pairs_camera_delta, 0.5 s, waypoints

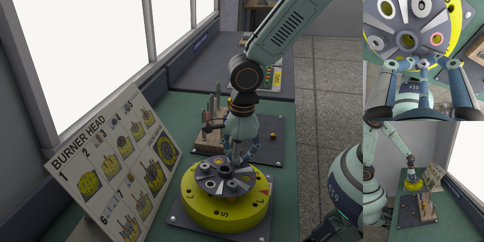R 156 104 758, 5 85 52, 34 -50 79, 22, tips 0 -19 146, 18 7 146, -15 10 146. Base. Camera 1448, -5 -86 -51

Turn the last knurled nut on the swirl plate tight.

position x=-1 y=-1 z=+0 rotation rx=+0.1 ry=+0.0 rz=+0.1 grip=+19 thumb thumb_x=+0 thumb_y=-9 thumb_z=+0 index index_x=+7 index_y=+6 index_z=+0 middle middle_x=-10 middle_y=+4 middle_z=+0 | base forward=+0 left=+0 turn_left=+0.0
